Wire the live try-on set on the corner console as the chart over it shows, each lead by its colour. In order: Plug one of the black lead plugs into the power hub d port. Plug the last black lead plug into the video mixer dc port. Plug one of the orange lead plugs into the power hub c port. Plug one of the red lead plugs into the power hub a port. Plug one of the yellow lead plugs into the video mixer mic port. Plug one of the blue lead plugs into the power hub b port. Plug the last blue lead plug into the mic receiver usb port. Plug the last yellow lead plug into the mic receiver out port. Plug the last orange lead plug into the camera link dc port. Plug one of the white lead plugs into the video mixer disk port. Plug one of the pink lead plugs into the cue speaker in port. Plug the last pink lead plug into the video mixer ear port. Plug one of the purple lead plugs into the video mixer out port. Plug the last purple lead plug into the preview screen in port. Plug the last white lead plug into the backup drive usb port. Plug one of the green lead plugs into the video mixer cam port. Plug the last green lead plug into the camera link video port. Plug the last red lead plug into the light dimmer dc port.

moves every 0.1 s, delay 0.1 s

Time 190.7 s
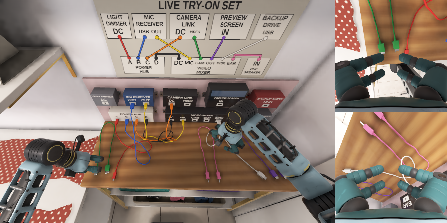C549 R561642326504600505440499580025t519479609i519520609m481520609r481480609e599603260 L425649306516597516599484496024t519521610i519480609m481480609r481520609e405611223 E500549

R496504485508540503500
R496505486509540504500
R497505486508540505500
R498505487506541506500
R498506487503540506500
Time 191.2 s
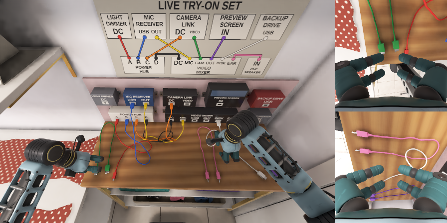C549 R559644320505599513494488599025t519479609i519520609m481520609r481480609e597608251 L425649306516597516599484496024t519521610i519480609m481480609r481520609e405611223 E500549

R498507487502540506500
R498509488501540506500
R498510488501540507500
R498511488500540507500
R497512488500540507500
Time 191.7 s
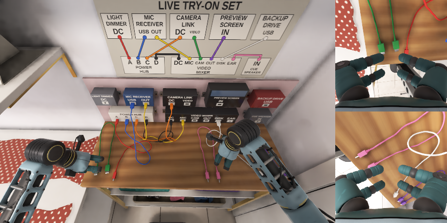C549 R558647316504599513551487585025t519479609i519520609m481520609r481480609e590614243 L425649306516597516599484496024t519521610i519480609m481480609r481520609e405611223 E500549

R497514488500540506500
R497516488498540505500
R497519489496540505500
R496522489494540504500
R496525490493539503500
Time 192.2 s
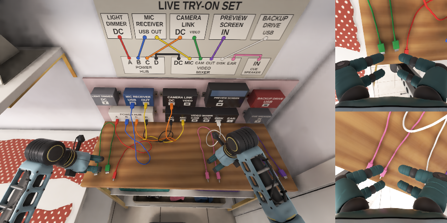C549 R557653311501599510590494543025t519479609i519520609m481520609r481480609e580619236 L425649306516597516599484496024t519521610i519480609m481480609r481520609e405611223 E500549

R497526491492534502500
R498524494492528501500e481504501
R499517496495518501500
hold
hold
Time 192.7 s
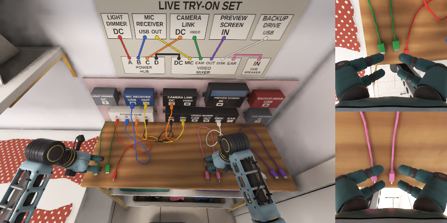C549 R556663308500600499600500499025t519479609i519520609m481520609r481480609e570622235 L425649306516597516599484496024t519521610i519480609m481480609r481520609e405611223 E500549

R500500499
hold
hold
R502506498499498500500
R503513497499497499500
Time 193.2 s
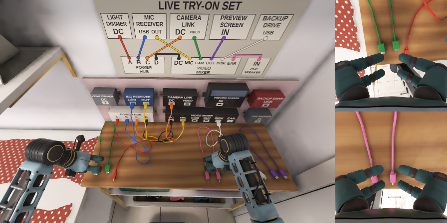C549 R555664308500600499600500496025t519479609i519520609m481520609r481480609e570622235 L425649306516597516599484496024t519521610i519480609m481480609r481520609e405611223 E500549

R503516497
R502515498500498500500
R501512498
R501509499
R501506499
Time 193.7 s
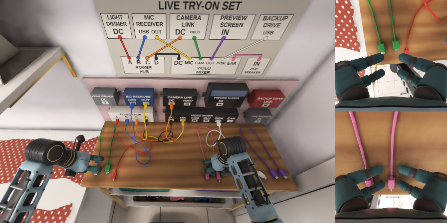C549 R556670307500600497600500499025t519479609i519520609m481520609r481480609e570622234 L425649306516597516599484496024t519521610i519480609m481480609r481520609e405611223 E500549

hold
R500501499
hold
Rt500500501
Ri500499501
Rt500505501i500495501m500495500r500505500
R501502499i500495500
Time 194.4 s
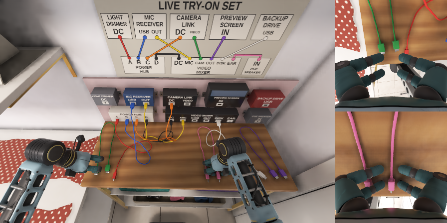C549 R556671308500600498600500499024t519480609i519520609m481520609r481480609e570622234 L425649306516597516599484496024t519521610i519480609m481480609r481520609e405611223 E500549

Rt500505500i500495500m500495500r500505500
R501503499t500505500i500495500m500495500r500505500
Rt500505500i500495500m500495500r500505500
R501502499t500504501i500496501m500495500r500505500
R501501499t500504501i500496501m500501500r500499500
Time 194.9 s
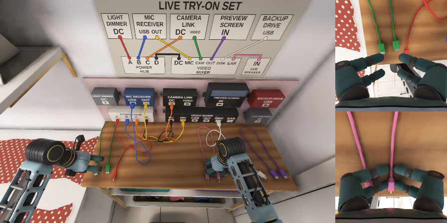C549 R556671308500600498600500499007t519489608i519512608m481513609r481487609e570622234 L425649306516597516599484496024t519521610i519480609m481480609r481520609e406611223 E500549

Rt500504501i500496501m500501500r500499500
R501500499t500505501i500495501
Rt500505500i500495500
R500499499t500505500i500495500
R500498499t500502499i500498499
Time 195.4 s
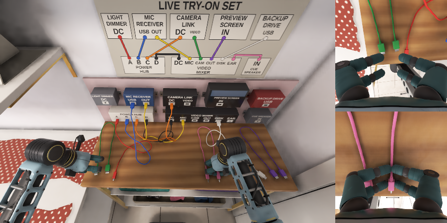C549 R556671308500600498600500499000t519494610i519508610m481514609r481486609e570622234 L425649306516597516599484496024t519521610i519480609m481480609r481520609e405611223 E500549

R500495499t500504496i500493495m500493496r500507496
R500491499500499500500t500508492i500487489m500487491r500513491
R501484500500494500500t500511490i500484485m500484488r500516488
R501477501500485500500
R505473505501476500500i500485487
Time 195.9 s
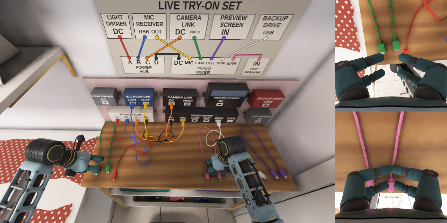C549 R556667307500600498600500503000t519495609i519507609m481512608r481489608e570622234 L425649306516597516599484496024t519521610i519480609m481480609r481520609e405611223 E500549

R511473510504470499500
R517476514504466499500
R521481515503463499500
R523485514501462499500
R524488513500462498500
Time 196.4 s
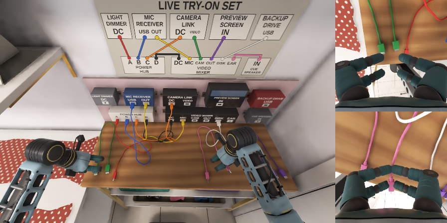C549 R562657312502600502589497546000t519495609i519507609m481512608r481489608e580619239 L425649306516597516599484496024t519521610i519480609m481480609r481520609e405611223 E500549

R525491510498462498500
R526492508496462499500
R527493506495461499500
R527494504496461499500
R528494503498461499500
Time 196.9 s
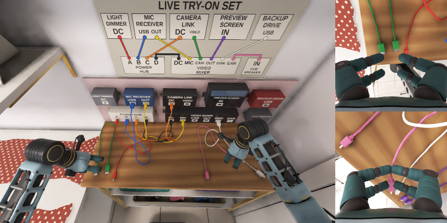C549 R572654316503600500550499586000t519495609i519507609m481512608r481489608e592613244 L425649306516597516599484496024t519521610i519480609m481480609r481520609e405611223 E500549

R529495502499462500500
R529495502499462500500
R530496502499462500500
R530496502500461500500
R531496503500461500500
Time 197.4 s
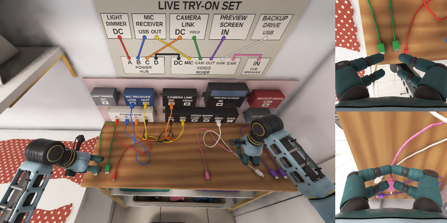C549 R584652318504600499497501600000t519495609i519507609m481512608r481489608e603605245 L425649306516597516599484496024t519521610i519480609m481480609r481520609e405611223 E500549

R532496503500461499500
R533497504500461499500
R533497505500461499500
R533498508500462500500
R532498511501462500500
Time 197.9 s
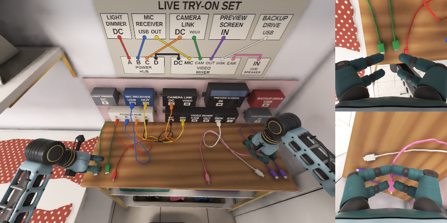C549 R597651319504600501444501583000t519495609i519507609m481512608r481489608e612596244 L425649306516597516599484496024t519521610i519480609m481480609r481520609e405611223 E500549

R532498515501462500500
R529499519501461499500
R526499525501461499500
R522500529500462499500
R518500533500463499500
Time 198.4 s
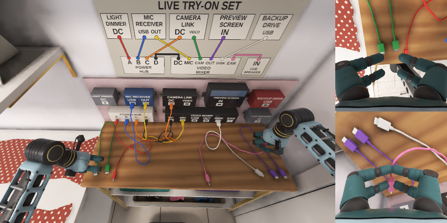C549 R610651327502600503409500541000t519495609i519507609m481512608r481489608e615591248 L425648306516597516599484496024t519521610i519480609m481480609r481520609e405611223 E500549

R513500535501468499500
R508500535501475500500
R504500530501484500500
R501500523
R500499515
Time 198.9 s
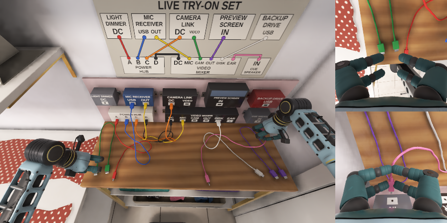C549 R615652341500600504400499505000t519495609i519507609m481512608r481489608e610590261 L425648306516597516599484496024t519521610i519480609m481480609r481520609e405611222 E500549

R499499507501499499500
hold
hold
hold
hold
hold
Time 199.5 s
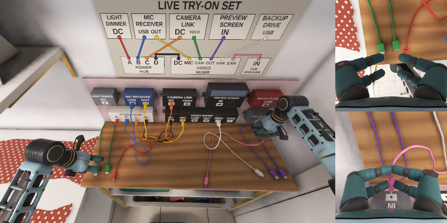C549 R615652344500600505400500503000t519495609i519507609m481512608r481489608e608590265 L425648306516597516599484496024t519521610i519480609m481480609r481520609e405611222 E500549

hold
hold
R499499499
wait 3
R499500502
R500500505501499500500
R500500508
R500500508502499500500
R499500507
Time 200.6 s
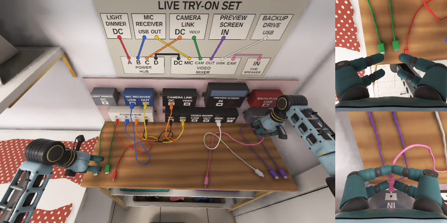C549 R615652345500600505400500502000t519495609i519507609m481512608r481489608e607590267 L425648306516597516599484496024t519521610i519480609m481480609r481520609e405611222 E500549

R499499506
R499499505
R500499504
R500499504
R500499503
